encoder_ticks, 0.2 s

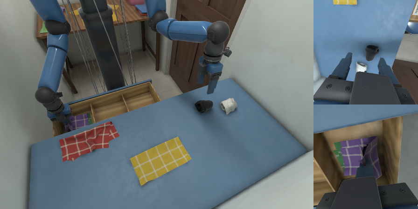R joints 29 -13 80 0 -67 -29, 282 -327 709, 0 0 -100, 1 -100 0, 3. L joints 15 12 98 4 -101 -109, 522 322 958, 16 -2 -99, -98 8 -16, 70. Torso joints 789. Base. Camera 865 -81 1444, -55 27 -79, 41 91 2
2374,1898,2957,2045,1289,1720,3,2222,2179,3168,2088,898,809,70,789,0,0,2048

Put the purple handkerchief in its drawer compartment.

2346,1902,2925,2047,1318,1747,0,2222,2179,3167,2088,898,809,70,789,0,0,2048
